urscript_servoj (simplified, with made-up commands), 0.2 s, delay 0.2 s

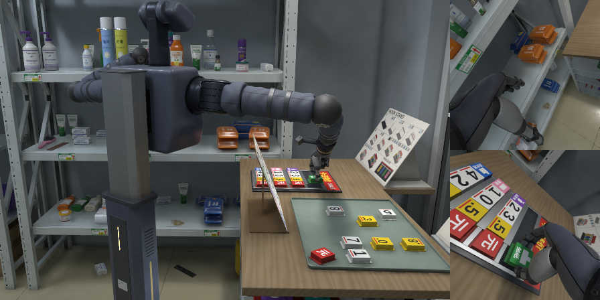R joints 77 75 -102 96 98 -30 -21, 515 -381 57, 0 0 -100, 83 55 0, 38, tips 14 20 124, 23 73 125, 6 74 125, -10 43 56, -22 42 51. L joints 25 81 8 139 81 -94 47, 384 325 329, 0 0 -100, -100 0 0, 96, tips 15 12 123, 21 -106 124, 4 -106 125, -12 -107 122, -28 -104 102. Torso joints 730. Base. Camera -928 -968 571, 79 56 -26, 58 -81 0
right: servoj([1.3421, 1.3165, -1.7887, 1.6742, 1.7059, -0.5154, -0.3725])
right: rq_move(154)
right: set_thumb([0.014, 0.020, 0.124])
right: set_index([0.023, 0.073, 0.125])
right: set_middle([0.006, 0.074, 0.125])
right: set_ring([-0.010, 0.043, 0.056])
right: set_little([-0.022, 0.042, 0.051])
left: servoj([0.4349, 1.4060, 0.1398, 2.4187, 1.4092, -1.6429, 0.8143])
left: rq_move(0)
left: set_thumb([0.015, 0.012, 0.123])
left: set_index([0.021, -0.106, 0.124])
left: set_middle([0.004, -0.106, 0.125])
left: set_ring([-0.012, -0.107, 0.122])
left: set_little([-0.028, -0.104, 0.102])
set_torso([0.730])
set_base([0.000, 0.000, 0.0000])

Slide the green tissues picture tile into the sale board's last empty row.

right: servoj([1.2668, 1.2897, -1.7613, 1.5942, 1.8936, -0.4956, -0.5325])
right: rq_move(193)
right: set_thumb([0.016, 0.048, 0.116])
right: set_index([0.022, 0.060, 0.122])
right: set_middle([0.006, 0.059, 0.121])
right: set_ring([-0.010, 0.043, 0.055])
right: set_little([-0.021, 0.042, 0.051])
left: servoj([0.4252, 1.3998, 0.1526, 2.4188, 1.4079, -1.6487, 0.8113])
set_base([0.000, 0.000, 0.0005])
